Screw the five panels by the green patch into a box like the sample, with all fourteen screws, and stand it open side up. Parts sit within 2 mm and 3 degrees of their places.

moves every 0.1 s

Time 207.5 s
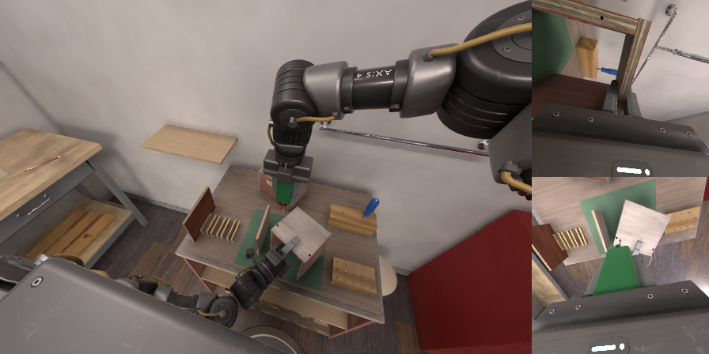C547 R512604337500600500596500471042e562515305 L527651326574500568500400500011e416637279

R493506503
hold
hold
hold
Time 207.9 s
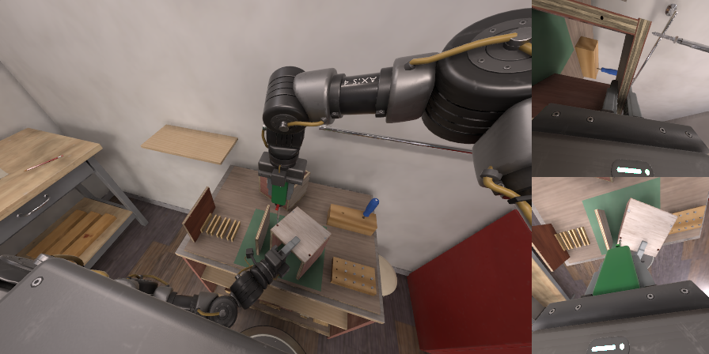C547 R510606338500600500596500471042e560517306 L527651326574500568500400500011e416637279

hold
R501502500
R501504500
R501507500
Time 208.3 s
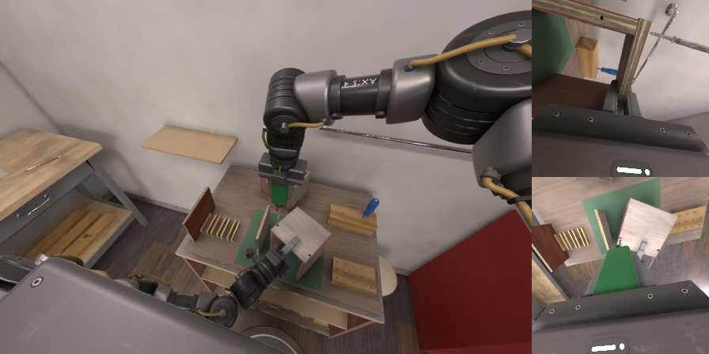C547 R510607338500600500596500471042e560517306 L527651326574500568500400500011e416637279

R500510500
R500511500
R500511500
R501508501
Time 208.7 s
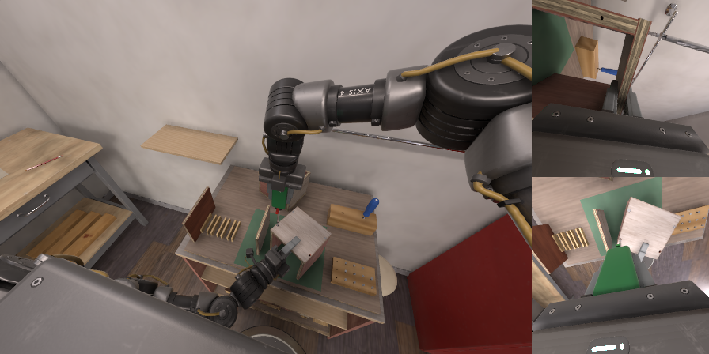C547 R510611338500600500596500471042e560520307 L527651326574500568500400500011e416637279

R501506500
R501503500
hold
R500504500
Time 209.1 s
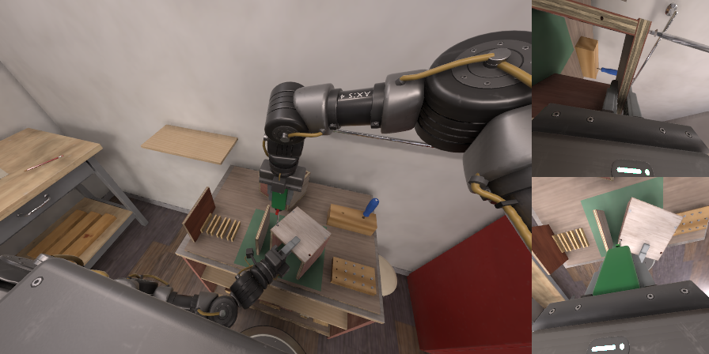C547 R510612338499600501596501471042e561521307 L527651326574500568500400500011e416637280

L500503501
hold
hold
R501505501
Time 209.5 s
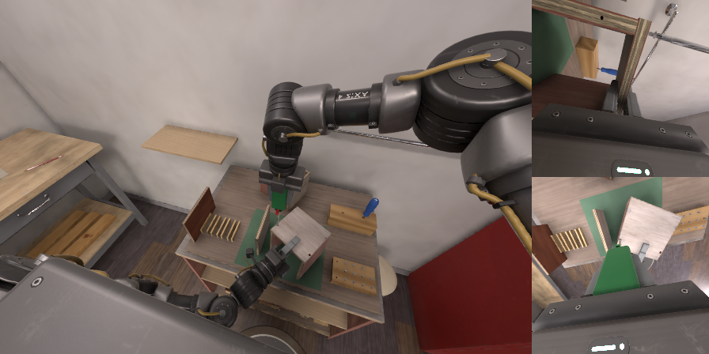C547 R510612338500600501596500471042e560521308 L527651326574500568500400500011e416637280

hold
R501506501
hold
hold
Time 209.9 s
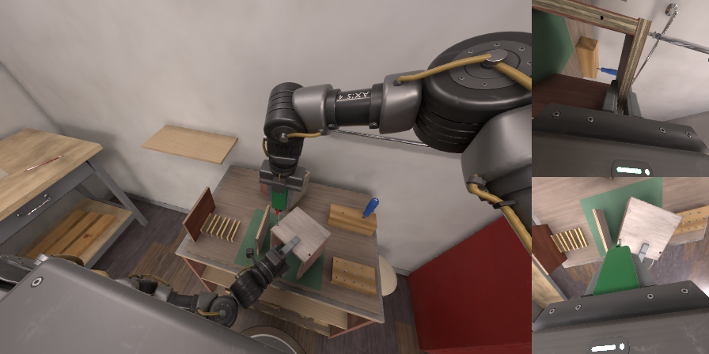C547 R510612338500600501596500471042e560521308 L527651326574500568500400500011e416637280

hold
hold
R500507502
R500507502
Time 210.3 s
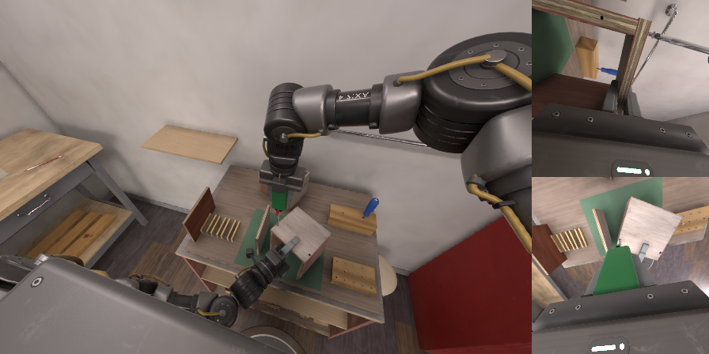C547 R510613338500600500596500471042e560522308 L527651326574500568500400500011e416637280

R501509502
R501510502
R501510502
R501511502 L500503502
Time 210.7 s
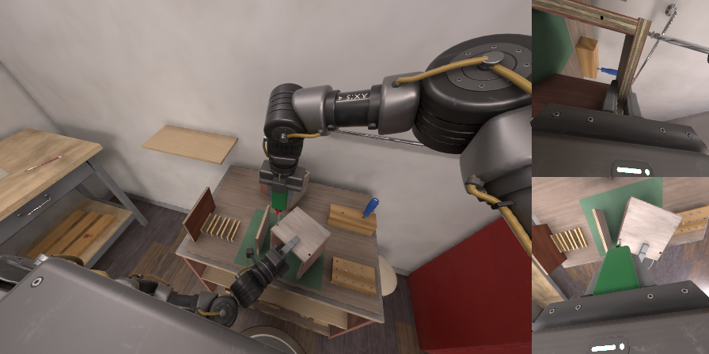C547 R511613339500600500596500472042e560522308 L527651327574500568500400500011e416637280

hold
R501511502
R501511502
hold
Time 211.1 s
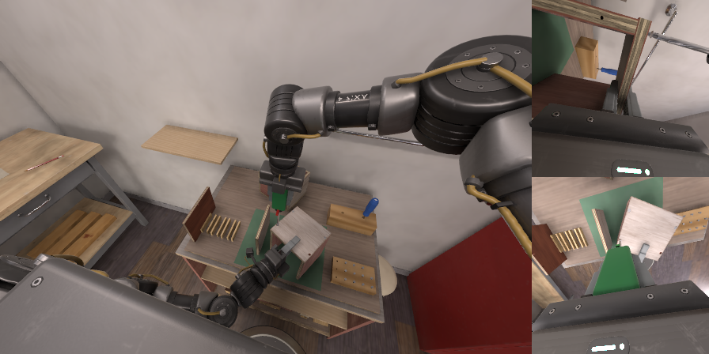C547 R511613339500600501596500472042e560522308 L527651327574500568500400500011e416637280

R501511502
hold
hold
R501511502
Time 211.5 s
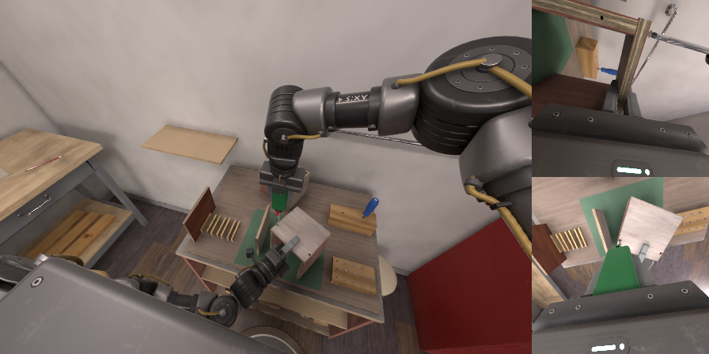C547 R511614339500600501596501472042e560522308 L527651327574500568500400500011e416637280

hold
hold
R501511502
hold
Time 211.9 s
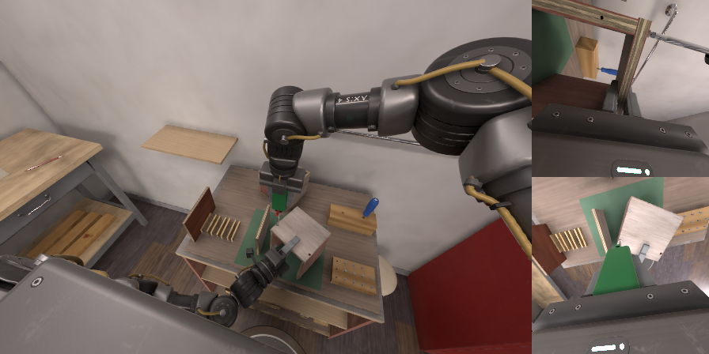C547 R511614339499600501596501472042e560523308 L527651327574500568500400500011e416637280

hold
R500511502
hold
hold
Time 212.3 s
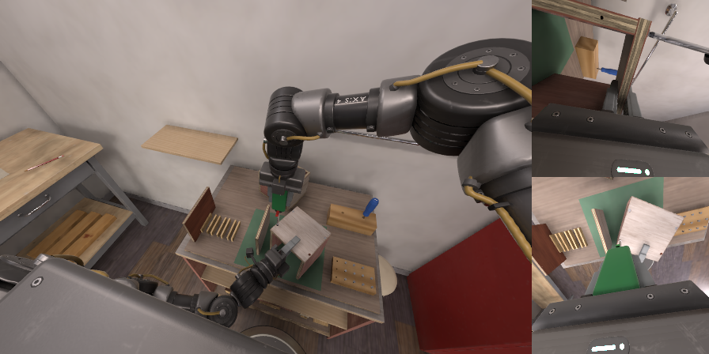C547 R510614339500600501596500472042e560523308 L527651327574500568500400500011e416637280

R501511502
hold
R501511502
hold
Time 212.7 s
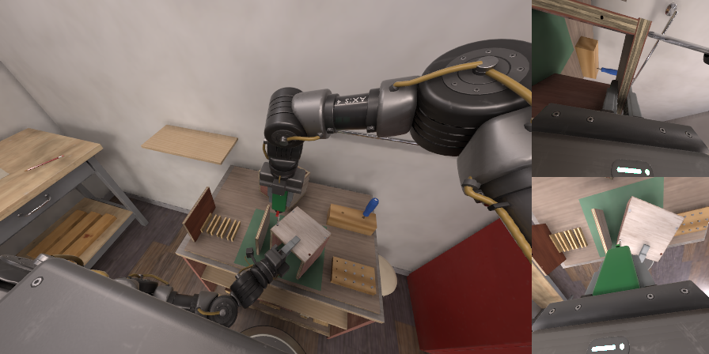C547 R511615339500600501596500472042e560523308 L527651327574500568500400500011e416637280

R501511502
hold
R501511502
hold
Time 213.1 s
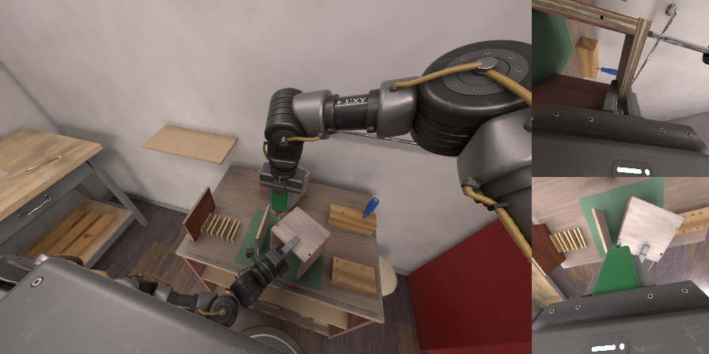C547 R511615339500600501596501472042e560523309 L527651327574500568500400500011e416637280

R501511502
hold
R500511502
R500511502
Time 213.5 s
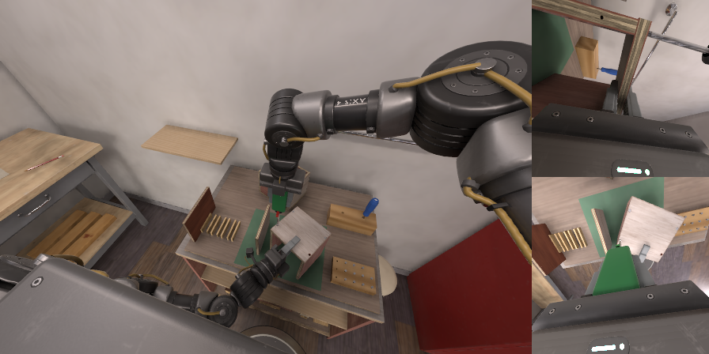C547 R511615339500600501596501472042e560524309 L527651327574500568500400500011e416637280

hold
R501511502
R501511502
R501512502
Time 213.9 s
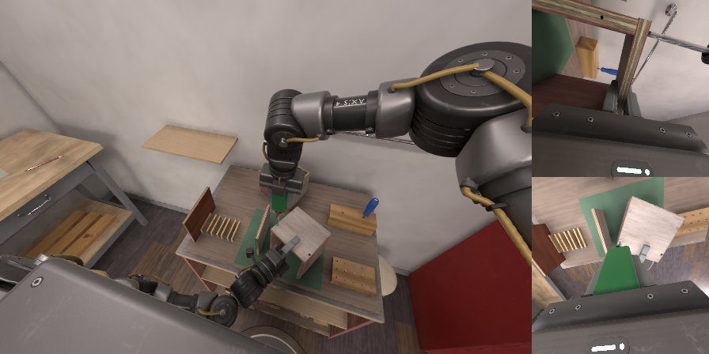C547 R511616339500600501596500472042e560524309 L527651327574500568500400500011e416637280

hold
hold
hold
R501512502
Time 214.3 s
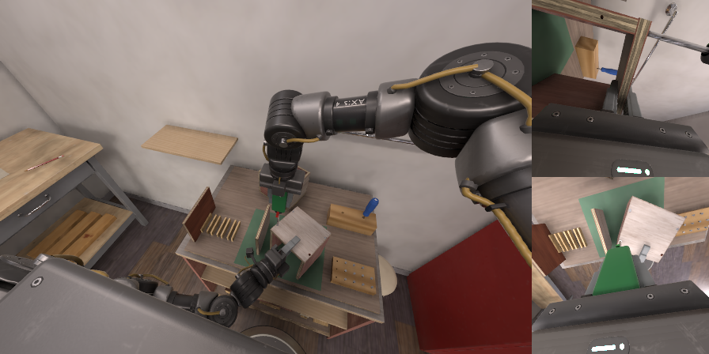C547 R511616339500600501596500472042e560524309 L527651327574500568500400500011e416637280

hold
hold
R501512502
hold
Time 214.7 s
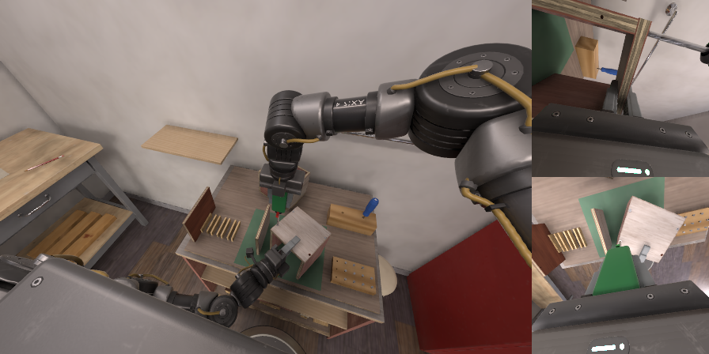C547 R511616339500600501596500473042e560524309 L527651327574500567500400500011e416637280

L500503502
R501512502
hold
R501512502
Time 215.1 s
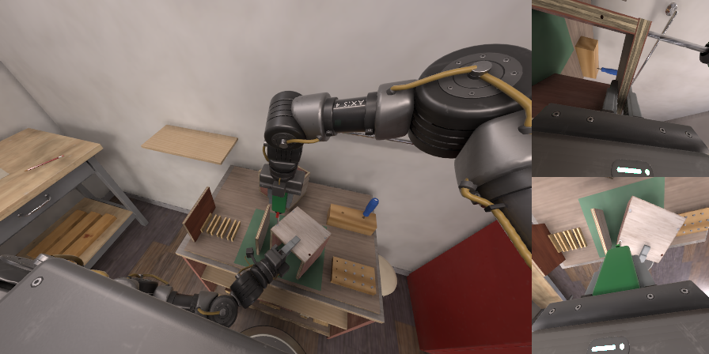C547 R511616339500600501596500473042e560524309 L527651327574500567500400500011e416637280

hold
R501512502
hold
hold
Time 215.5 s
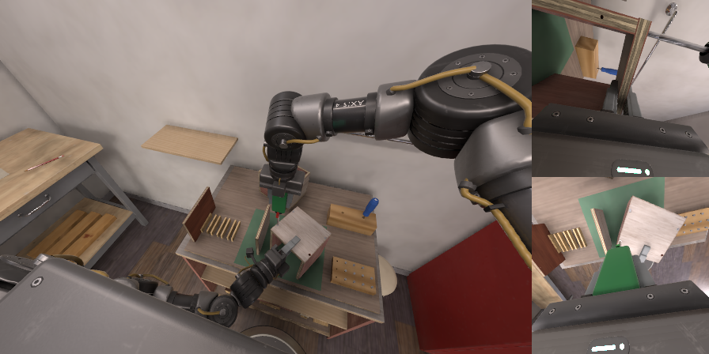C547 R511617339500600501596500473042e560524309 L527651327574500567500400500011e416637281

hold
hold
hold
hold
hold
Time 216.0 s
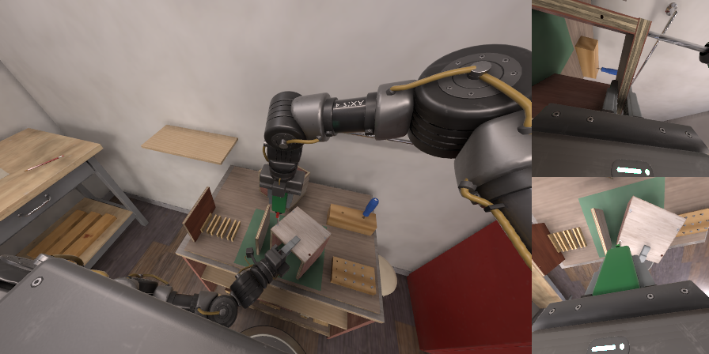C547 R511616339500600501596500473042e560524309 L527651327574500567500400500011e416637281

R501508502
R501503501 L500503501
R503494499
R508485496 L499503500
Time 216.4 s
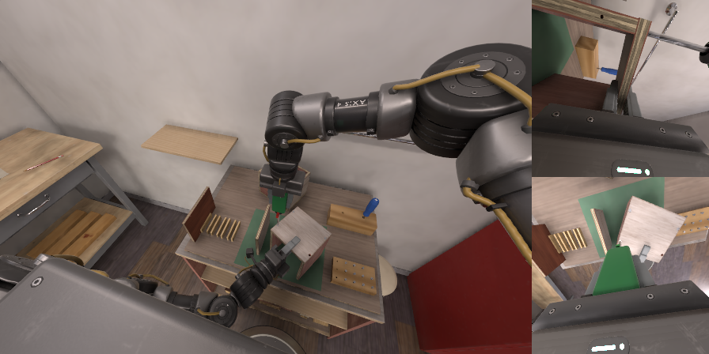C547 R511616338499600501596501472042e561524308 L527651326574500567500400500011e416637279

R521481488e522482495
R533482481e536481493
R544488476e548485491
R550494474e554490489
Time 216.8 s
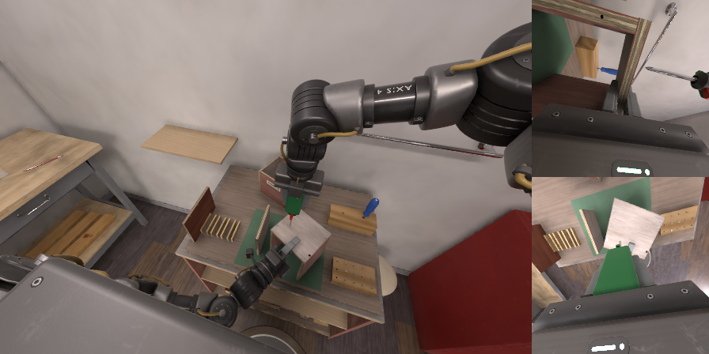C547 R522609331500600501596501471042e574517305 L527651326574499567500400500011e416637279

R553499472e555494487
R553504471e554498485
R551510471e551504484
R549516472e548509484
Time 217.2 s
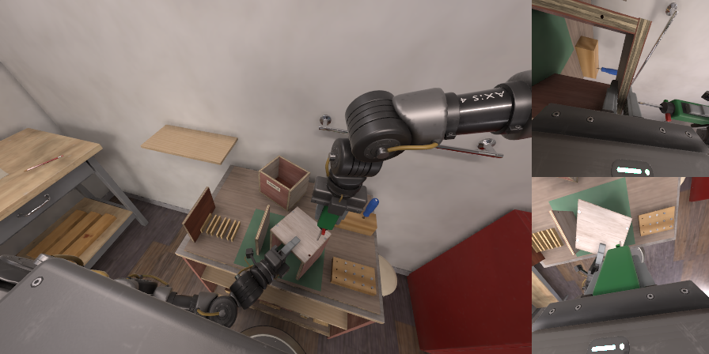C547 R544611319499600501596501471042e596516299 L527651326574500567500400500011e415637279

R547524474e544515485
R544531477e540521486
R539539479e534530489
R533544482e530535491
